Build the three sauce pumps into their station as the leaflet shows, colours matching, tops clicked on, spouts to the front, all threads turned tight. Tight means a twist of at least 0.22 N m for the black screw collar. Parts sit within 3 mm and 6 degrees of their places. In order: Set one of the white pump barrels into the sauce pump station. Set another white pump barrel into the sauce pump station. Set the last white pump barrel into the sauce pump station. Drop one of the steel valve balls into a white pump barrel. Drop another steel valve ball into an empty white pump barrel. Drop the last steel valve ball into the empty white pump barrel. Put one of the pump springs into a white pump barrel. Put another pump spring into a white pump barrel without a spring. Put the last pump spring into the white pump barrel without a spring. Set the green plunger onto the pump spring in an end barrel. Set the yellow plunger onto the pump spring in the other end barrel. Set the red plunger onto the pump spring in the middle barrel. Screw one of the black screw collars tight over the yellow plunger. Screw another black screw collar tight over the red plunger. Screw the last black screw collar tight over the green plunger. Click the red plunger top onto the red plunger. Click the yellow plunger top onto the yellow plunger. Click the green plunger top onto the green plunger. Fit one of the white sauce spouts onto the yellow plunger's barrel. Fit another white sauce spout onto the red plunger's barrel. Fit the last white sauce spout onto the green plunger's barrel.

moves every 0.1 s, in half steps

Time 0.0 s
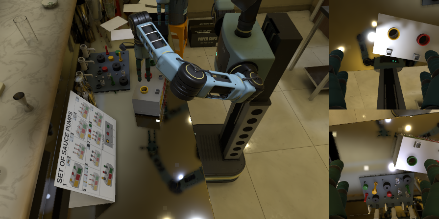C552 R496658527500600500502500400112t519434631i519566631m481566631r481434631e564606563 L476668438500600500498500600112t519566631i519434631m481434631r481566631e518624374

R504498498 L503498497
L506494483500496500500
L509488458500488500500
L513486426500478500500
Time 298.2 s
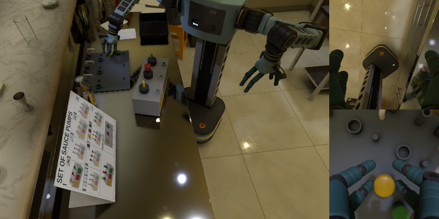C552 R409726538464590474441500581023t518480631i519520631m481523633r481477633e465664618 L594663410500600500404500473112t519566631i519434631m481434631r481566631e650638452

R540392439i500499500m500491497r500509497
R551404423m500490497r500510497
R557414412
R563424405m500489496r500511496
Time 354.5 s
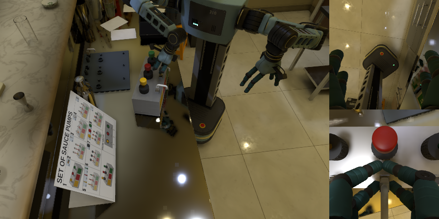C552 R489698469459591506515501599000t518491629i519505628m481513630r481488631e462627520 L594663410500600501404500473112t519566631i519434631m481434631r481566631e651638452

R502500504
R502504504
R500510504
R499512503
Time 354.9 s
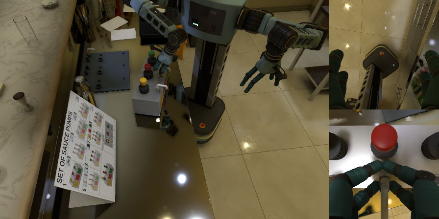C552 R490699469459591506515501599000t518491629i519505628m481513630r481488631e462627519 L594663410500600501404500473112t519566631i519434631m481434631r481566631e651638452

R499510503
R499506503
hold
hold
hold
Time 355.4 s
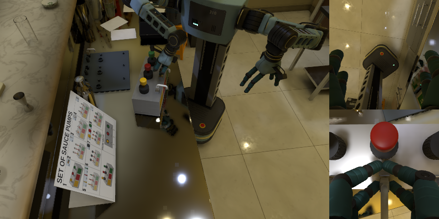C552 R490700469459591506515501599000t518491629i519505628m481513630r481488631e462628519 L594663410500600501404500473112t519566631i519434631m481434631r481566631e651638452

R499508503
R499516503
R499518503
R499514503
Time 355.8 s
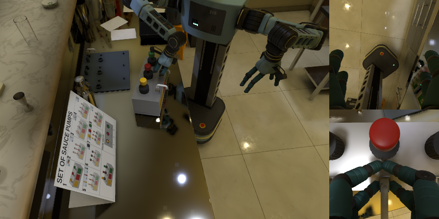C552 R490703469459591506515501599000t518491629i519505628m481513630r481488631e462629519 L594663410500600501404500473112t519566631i519434631m481434631r481566631e651638452

hold
hold
hold
hold
hold
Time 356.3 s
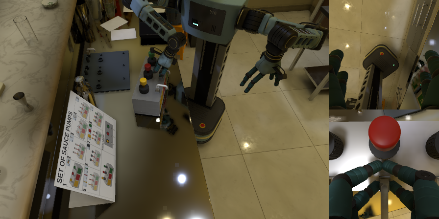C552 R490703469459591506515501599000t518491629i519505628m481513630r481488631e461629518 L594663410500600501404500473112t519566631i519434631m481434631r481566631e651638452

Rt500498501i500502501m500494498r500505498
Rt500492502i500510503m500502500r500497500
Rt500489502i500515504m500507501r500492501
Ri500514503m500508501r500492501
Rr500493500
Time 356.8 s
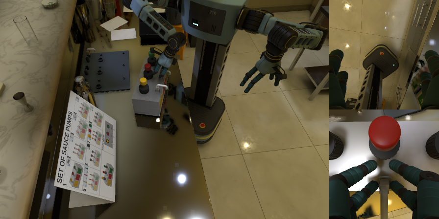C552 R490703469459591506515501599019t518481631i519517631m481518631r481482631e461629518 L594663410500600501404500473112t519566631i519434631m481434631r481566631e651638452

Rt500498500r500497500
Rm500501500
hold
hold
R502480504
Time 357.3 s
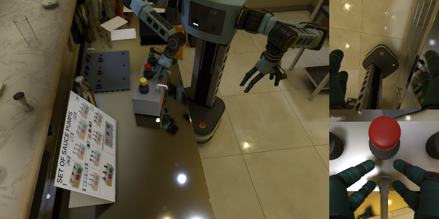C552 R490703469459591506515501599025t518479631i519521631m481521631r481479631e461629518 L594663410500600501404500473112t519566631i519434631m481434631r481566631e651638452

R502458504e506476509
R500430504
R499414503
R499406503
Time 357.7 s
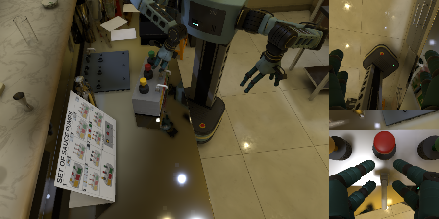C552 R490691469459591505515501599025t518479631i519521631m481521631r481479631e462624521 L594663410500600501404500473112t519566631i519434631m481434631r481566631e651638452

R499408503
R499422503
R499440503
R499466503
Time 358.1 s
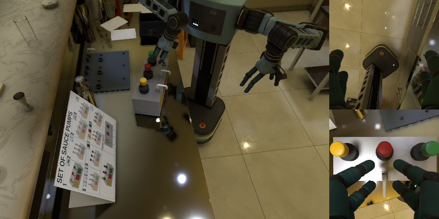C552 R490678469459591506515501599025t518479631i519521631m481521631r481479631e463619524 L594663410500600501404500473112t519566631i519434631m481434631r481566631e651638452

R499484503
hold
hold
R500500504
B499500500
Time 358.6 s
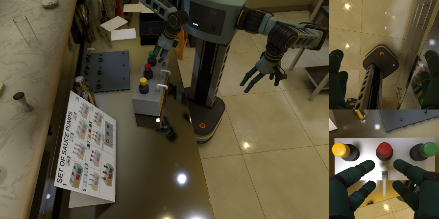C552 R490677469459591506515501599025t518479631i519521631m481521631r481479631e463618524 L594663410500600501404500473112t519566631i519434631m481434631r481566631e651638452

B490501500
B476503500
B462505500
B454506500
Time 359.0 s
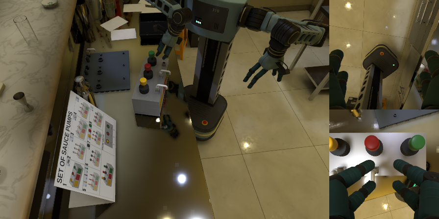C552 R497677478459591506515500599025t518479631i519521631m481521631r481479631e469618532 L601663419500600501404501473112t519566631i519434631m481434631r481566631e657638460

B455506500
B464505500
B480502500
hold
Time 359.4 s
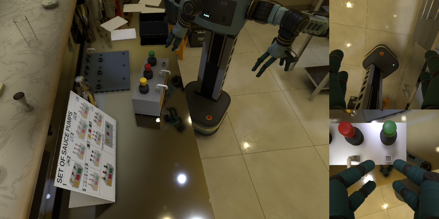C552 R506676490458591505515501599025t518479631i519521631m481521631r481479631e478618544 L611662431500600500404500473112t519566631i519434631m481434631r481566631e666638471

hold
hold
hold
hold
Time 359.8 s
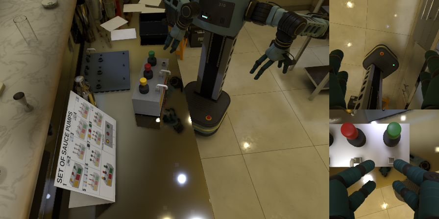C552 R504677488459591506515500599025t518479631i519521631m481521631r481479631e478618544 L609663429500600501404500473112t519566631i519434631m481434631r481566631e665638471

hold
hold
hold
hold
